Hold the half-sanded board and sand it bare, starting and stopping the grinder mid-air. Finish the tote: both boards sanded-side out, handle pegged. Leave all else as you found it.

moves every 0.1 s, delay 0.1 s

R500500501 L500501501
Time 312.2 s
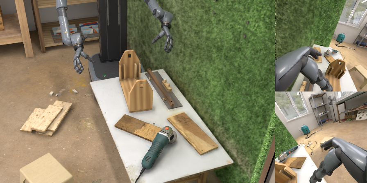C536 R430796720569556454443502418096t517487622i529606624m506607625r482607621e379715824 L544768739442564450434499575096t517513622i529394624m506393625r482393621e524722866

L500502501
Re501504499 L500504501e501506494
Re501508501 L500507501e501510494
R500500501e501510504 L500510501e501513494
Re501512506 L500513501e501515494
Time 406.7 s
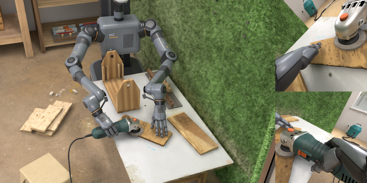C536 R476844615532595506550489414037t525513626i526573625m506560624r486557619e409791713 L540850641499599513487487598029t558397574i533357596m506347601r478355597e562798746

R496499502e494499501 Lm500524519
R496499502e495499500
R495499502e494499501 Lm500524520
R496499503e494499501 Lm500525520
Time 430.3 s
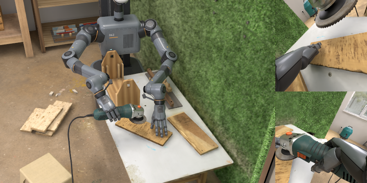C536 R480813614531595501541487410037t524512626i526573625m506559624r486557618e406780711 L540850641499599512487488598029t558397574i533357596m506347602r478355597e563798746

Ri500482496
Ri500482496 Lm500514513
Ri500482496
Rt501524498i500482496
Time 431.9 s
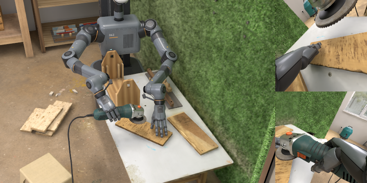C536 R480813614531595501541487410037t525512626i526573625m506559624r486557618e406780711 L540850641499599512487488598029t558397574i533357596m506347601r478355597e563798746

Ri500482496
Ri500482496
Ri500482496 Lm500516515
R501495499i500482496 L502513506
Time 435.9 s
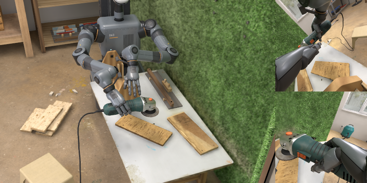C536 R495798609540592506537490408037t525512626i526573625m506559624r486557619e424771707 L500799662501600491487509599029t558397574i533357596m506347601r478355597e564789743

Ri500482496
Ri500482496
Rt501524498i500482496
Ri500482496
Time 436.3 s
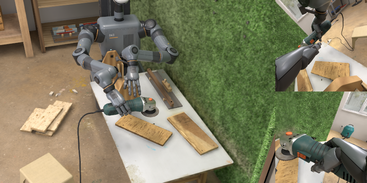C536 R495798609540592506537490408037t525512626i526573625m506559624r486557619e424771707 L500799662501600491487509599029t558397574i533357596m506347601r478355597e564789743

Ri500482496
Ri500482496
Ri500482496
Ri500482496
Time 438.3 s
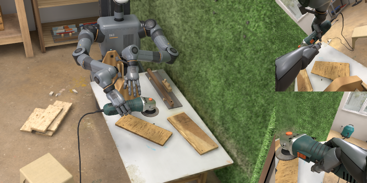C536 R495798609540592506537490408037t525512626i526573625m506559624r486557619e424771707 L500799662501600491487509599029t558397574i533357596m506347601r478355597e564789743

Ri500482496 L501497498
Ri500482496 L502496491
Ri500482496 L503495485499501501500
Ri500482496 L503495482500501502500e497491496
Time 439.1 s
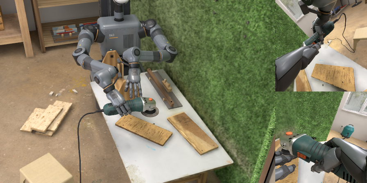C536 R495798609540592506537490408037t525512626i526573625m506559624r486557619e424771707 L502798653499600491487508599029t558397574i533357596m506347601r478355597e561785741

Ri500482495m499493497 L501498494
Ri500482495m499493497 L497498495499500500500
Rt501524498i500482495m499493497 L493498497
Ri500482496m499493497 L492498498m500498498
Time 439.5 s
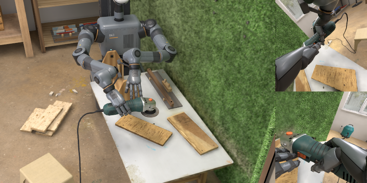C536 R495798609540592506536490407037t525513626i526573625m506559624r486557619e424771707 L502798650499600491487509599028t558397574i533357596m506349603r478355597e560784740

Ri500482496m499493497 L490498498
Ri500482496m499493497 L490498498m500497496
Ri500482496m499493497 L491498498m500497497
Ri500482496m499493497 L490498498m500496496
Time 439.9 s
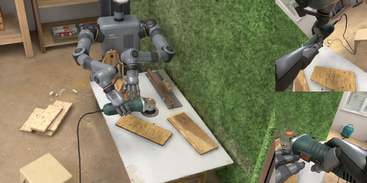C536 R495798609540592506536490407037t524513626i526573625m506559624r486557619e424771707 L499798649499600491486509599028t558397574i533357596m506349604r478355597e557783739

Rt495524498i498478494m500491496r500500501 L490498499m500496495
Lm500496496
Lm500495494r500499499
Lm500494493
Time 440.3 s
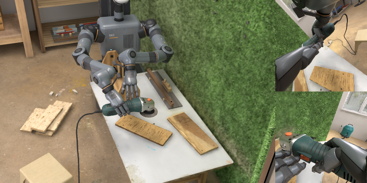C536 R494798608540592506536490407037t521512626i526573625m506560624r486560620e424771707 L497798648499600490484509598027t558397574i533357596m506350606r478356598e555783738

L495498504r500499499
L494497514m500494492r500499498
L492496522m500494492
L491496527m500496494r500499498
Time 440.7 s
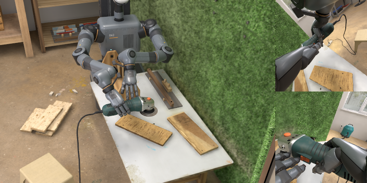C536 R494798609540591506536490407038t518510626i526571625m506559624r486561620e424771707 L496798650499600490484509598029t558397574i533357596m506347602r478355597e555784738

L496498523m500497496r500499498
L498499513m500499498
hold
L500498502
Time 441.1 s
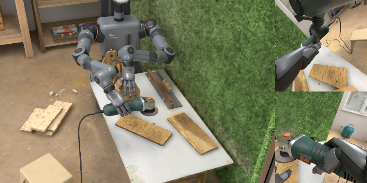C536 R495798609540592506537490408038t518510626i526571625m506559624r486560620e424771707 L494797658499600490487510599029t558397574i533357596m506346600r478358600e558786740

Rt502526498i498481494m500492496r500497499 Lm500499498
Lm500499498
hold
hold
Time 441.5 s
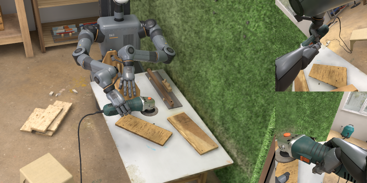C536 R495798609540592506537490408037t519511626i526571625m506559624r486560620e424771707 L494797658499600491487509599028t558397574i533357596m506349604r478358600e558786740

hold
hold
hold
hold
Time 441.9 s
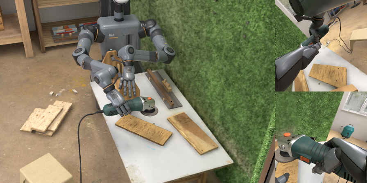C536 R495798609540592506537490408037t519511626i526571625m506559624r486560620e424771707 L494797658499600491487509599028t558397574i533357596m506350605r478358600e558786740

hold
hold
hold
Rt502526499
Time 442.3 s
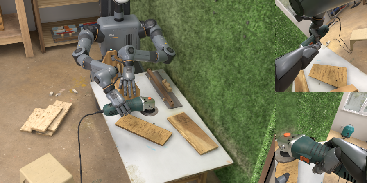C536 R495798609540592506537490408037t519511626i526571625m506559624r486560620e424771707 L494797658499600491487509599028t558397574i533357596m506350605r478358600e558786740

hold
hold
hold
hold
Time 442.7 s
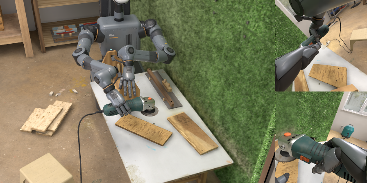C536 R495798609540592506537490408039t520510626i526572625m506559624r486560620e424771707 L494797658499600491487509599028t558397574i533357596m506350605r478358600e558786740

hold
hold
hold
hold
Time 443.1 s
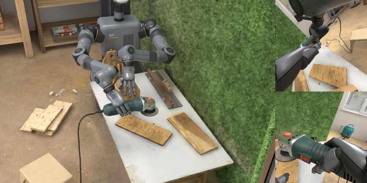C536 R495798609540592506537490408039t520510626i526572625m506559624r486560620e424771707 L494797658499600491487509599028t558397574i533357596m506350605r478358600e558786740

hold
hold
hold
hold
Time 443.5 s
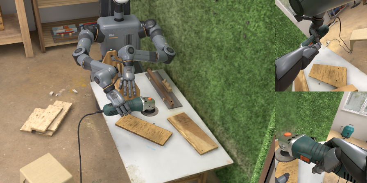C536 R495798609540592506537490408039t520510626i526572625m506559624r486560620e424771707 L494797658499600491487509599028t558397574i533357596m506350605r478358600e558786740

hold
hold
hold
hold
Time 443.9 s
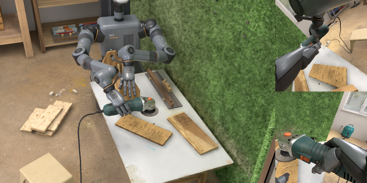C536 R495798609540592506537490408039t520510626i526572625m506559624r486560620e424771707 L494797658499600491487509599028t558397574i533357596m506350605r478358600e558786740

hold
L502498500499499500500
L512493494495494501500
R496494502501499499500 L523489488491489502500
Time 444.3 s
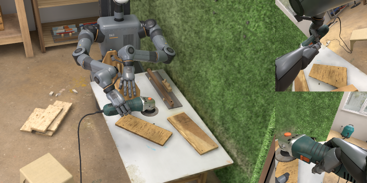C536 R495798609540592506537490408039t520510626i526572625m506559624r486560620e424771707 L494797658499600490487509599028t558397574i533357596m506350605r478358600e558786740

R479501507501493502500 L529486485488487503500e513499505
R460508512502488506500 L529487485488486503500
R449512514503485508500 L529487485488486502500
R450511515503484507500 L529487484488486502500
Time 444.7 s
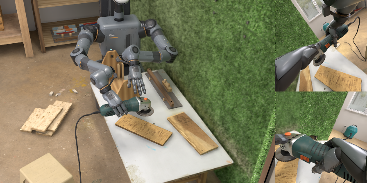C536 R487801611534593510545493411039t521511626i526573625m506559624r486560620e419772707 L505793652498597475469523592028t558397574i533357596m506350605r478358600e563786742

R452511515503484507500 L529486485488487502500
R451512516503483507500 L528487485488486502500
R453512520504483507500e482497505 L529488485488486503500
R456512524504483506500 L529489485488486503500
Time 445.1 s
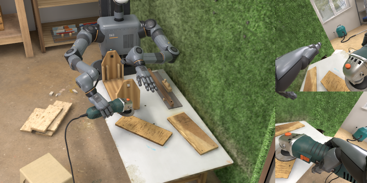C536 R465809617519596520565502424039t521511627i526573625m506559624r486560620e410774709 L518787644502591459450537579028t558397574i533357596m506350605r478358600e565787743

R461511529504482505500t499526498i498479494m500492497r500498500 L529490486489485502500
R465511534505482504500 L529492487490485503500e499498499
R472509540505482502500 L529495488491485503500e499497499
R478508544505482501500 L531498490492484503500
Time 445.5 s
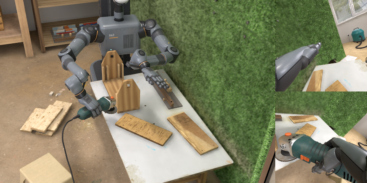C536 R448816629505596526582512443038t521512626i526573625m506560624r486560620e399775713 L530784637508584446434545560028t558397574i533357596m506350605r478358600e565787743

R484507547506483500500 L530502493493484504500
R488507549507483499500 L530506495495483505500
R493505549507484497500 L529512498497483505500
R496504551507485497500e476501519 L529516501499483506500
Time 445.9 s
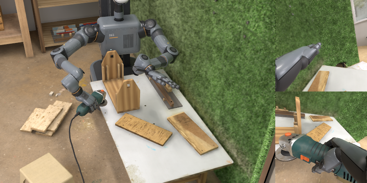C536 R440821648496595532593515466038t521512626i526573625m506560624r486560620e386779721 L544785633517579441419545537028t558397574i533357596m506350605r478358600e563788743

R500503551507485496500e478499519 L528522504501484507500
R502503551507486496500t498525498m500491496r500497499e480499519 L526526507503484508500
R504503551507486496500e483499517 L524530510506485508500
R505503552507486496500e485499516 L522532513507486508500
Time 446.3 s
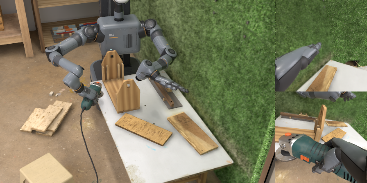C536 R439825669493593536599512488038t521511626i526573625m506560624r486560620e376779729 L556794634523582447408536516028t558397574i533357596m506350605r478358600e560790742

R506502551507487496500e487499515 L521535515508487509500
R506502551508487496500e488497514 L520538517509487509500
R506502551508487495500 L519537517509487509500
R506502551508487495500 L519538517510488510500
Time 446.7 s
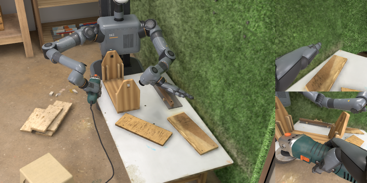C536 R442827691491591541599506508038t520511626i526573625m506560624r486560620e369778736 L565809641521590461403523500028t558397574i533357596m506350605r478358600e559794743

R506502551508487496500 L519537517510488510500e498504502
R506503551508487496500 L519538517510488509500
R506503551507487496500 L519539517510488509500
R506502548506488497500 L518536516509489509500
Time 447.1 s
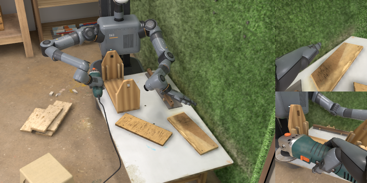C536 R444830712489588546596498527038t520511626i526573625m506560624r486560620e365777742 L573827648513597478402510484028t558397574i533357596m506350605r478358600e558797744

R504499530505493498500 L512521510505493506500
R501497510 L504506504
R500496501
R501496501503499501500 L500499500
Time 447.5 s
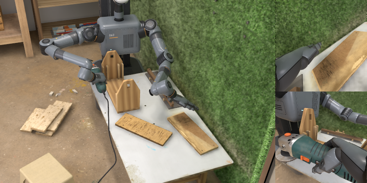C536 R445831725487587548593493537038t520511626i526572625m506559624r486560620e363776745 L578837653506599487403502474028t558397574i533357596m506350605r478358600e556798743

hold
hold
R500496499501500502500
hold
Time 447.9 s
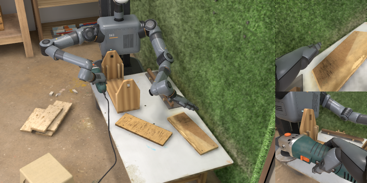C536 R445831725486586549592493538038t520511626i526572625m506559624r486560620e363777744 L578837653506599487403503475028t558397574i533357596m506350605r478358600e556798743

L500500500
L500500499
hold
hold
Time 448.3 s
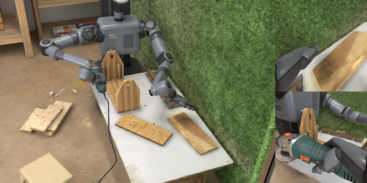C536 R445831725485586549592494538038t520511626i526572625m506559624r486560620e364777744 L578837653506599487403503475028t558397574i533357596m506350605r478358600e556798743

Rr500499500
hold
Lt504502501i500501501
Lt522521511i500504504m500499498r500498497
Lt526558529i499508507m500508503r500500499
Lt502594540i499511508m500515503r501507504
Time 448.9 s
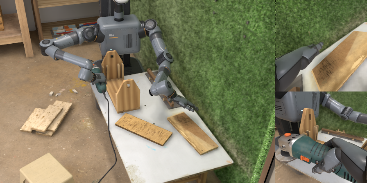C536 R445831725485586549592494538038t520511626i526572625m506559624r486561620e364777744 L578837653506599487403503475035t571406579i533359599m506350606r478359601e556798743

Lt454612528i499509506m500516501r501512505
Lt438590508m500507497r501508502
Lt452554492m500504498r500500497
Lt476523489r500500497
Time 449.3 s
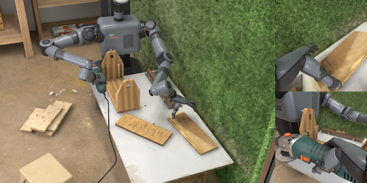C536 R445831725485586549592494538038t520511626i526572625m506559624r486561620e364777744 L578837653506599487403503475096t534519617i532370606m506366607r480369606e556798743

Lt488512490m500503500
Lm500501500
hold
R500496500
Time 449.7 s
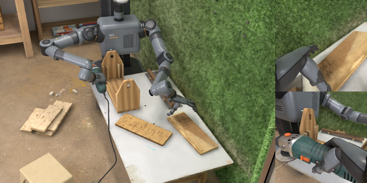C536 R445831725485586549592494538038t520511626i526572625m506559624r486561620e364777744 L578837653506599487403503475096t517536607i532370606m506369607r480370604e556798743

R500504500502499501500
R501512501
R501517501
R500517501502500501500 Lt500501499
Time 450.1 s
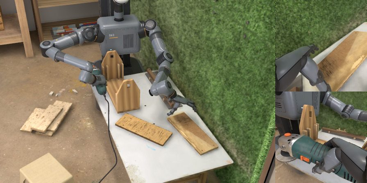C536 R445836726485586549592494538038t520511626i526572625m506559624r486561620e364779744 L578837653506599487403503475096t517536607i532370606m506369607r480370604e556798743

R500517500502499501500
R501517501
R501517501502499501500
R500519502501500500500t499520499i499483496m500493497e503507498
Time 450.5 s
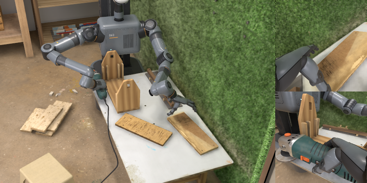C536 R445845726484585550592494539038t520511626i526572625m506559624r486561620e365784743 L578837653506599487403503475096t517536607i532370606m506369607r480370604e556798743

R500512501t500508500i500493499m500497499r500499500
Rt500500501i500501500m500501500r500501500
R499502499t500499501r500503501
Rt500500501i500502500m500502500r500504501
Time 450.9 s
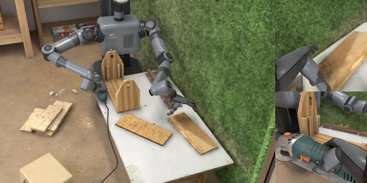C536 R446849727485585550592493539045t520506626i526574625m506561625r486560619e366786743 L578837653506599487403502475096t517536607i532370606m506369607r480370604e556798743

Rt500503501i500501500m500501500r500504502
Rt499500500i500503500m500505499r499508502
Rt498494499i501509500m500511499r499517503
Rt496489497i501514499m500516498r498526502
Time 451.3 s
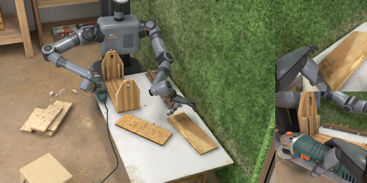C536 R445849727485585551592493539055t520501626i527580625m506567625r486562618e366786743 L578837653506599487403502475096t517536607i532370606m506369607r480370604e556798743

Rt496486496i501511499m500521498r498527502
Rt498490497i500504500m500519500r497532500
Rt500497499i500499500m500510501r498524498
Rt501503501r498521498
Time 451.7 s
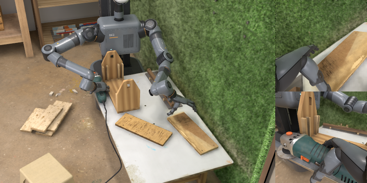C536 R445849726485585550592493539086t516488622i528591625m506590624r484586620e366786743 L578837653506599487403502475096t517536607i532370606m506369607r480370604e556798743

Rt500505501r498517498
Rt500505501m500499500
Rt500504500r499508499
R501499501t500504500
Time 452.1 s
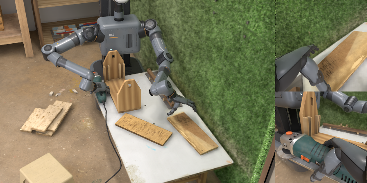C536 R445849726485585551592493538080t517493623i527589625m506590624r483601619e366786743 L578837653506599487403503475096t517536607i532370606m506369607r480370604e556798743

R501482501t500504500r500503500
R501462499t500498500i501506500m500506500r500504500
R500455489498499499500t500491498i501512500m500512500r499506500
R500460477497499496500i501512500m500516500r500505501
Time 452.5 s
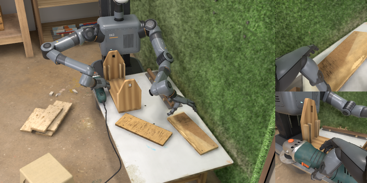C536 R446839726485585550592494539081t517495623i528593625m506593624r482605619e365783743 L578837653506599487403502475096t517536607i532370606m506369607r480370604e556798743

R501472465496500493500t500494499m500512500r500502502
R502484456494500492500i501506499r500499502
R502491451493500492500t500499500r500498501
R503493450493500491500
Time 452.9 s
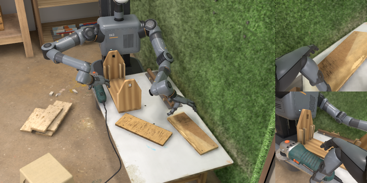C536 R446829709493590543591487540096t517487622i529605624m506607625r482608621e367781739 L578837653506599487403503475096t517536607i532370606m506369607r480370604e556798743

R503494450493500491500r500499500e518507480
R502494450492499491500e519505480
R503493450491499491500
R505494451492499491500
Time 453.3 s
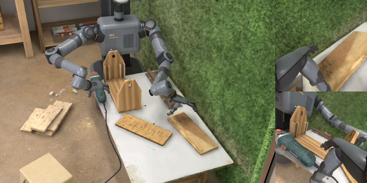C536 R448826688506594534588479542096t517487622i529605624m506607625r482607621e375785731 L578837653506599487403503475096t517536607i532370606m506369607r480370604e556798743

R508495451491499492500
R511497452490498492500
R516499454488497491500
R522501457487495491500
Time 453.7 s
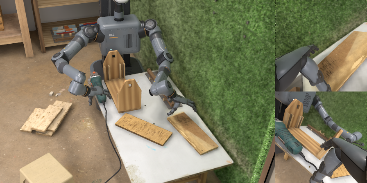C536 R453824666518596522584474547096t517487622i529605624m506607625r482607621e387788722 L578837653506599487403503475096t517536607i532370606m506369607r480370604e556798743

R528505464487494493500
R535508471486493495500
R541511481485492496500e532497487
R545513489485491497500
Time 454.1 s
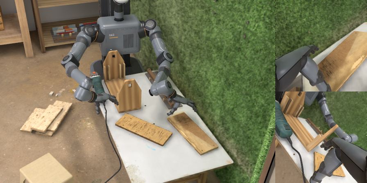C536 R466827652527596506576475560096t517487622i529605624m506607625r482607621e404788713 L578837653506599487403503475096t517536607i532370606m506369607r480370604e556798743

R547516496484490499500
R548517500485490499500
R549516501485490499500
R546515501486490499500
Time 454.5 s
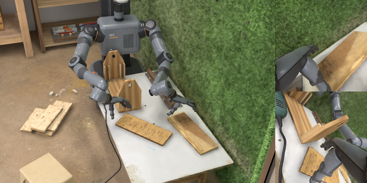C536 R486834650530595490565488575096t517487622i529605624m506607625r482607621e416789711 L578837653506599487403503475096t517536607i532370606m506369607r480370604e556798743

R529510501491494499500
R511504501
R501500500499500500500
hold
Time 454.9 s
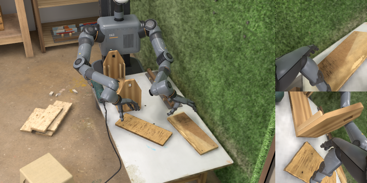C536 R497837650531593482560496580096t517487622i529605624m506607625r482607621e423791710 L578837653506599487403503475096t517536607i532370606m506369607r480370604e556798743

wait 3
Rt500498499i501505498m500501499
Rt500490496i501513494m500508496r500504498
Rt500483491i502520488m500512493r499508495
Rt500480487i502520485m500519486r498518488
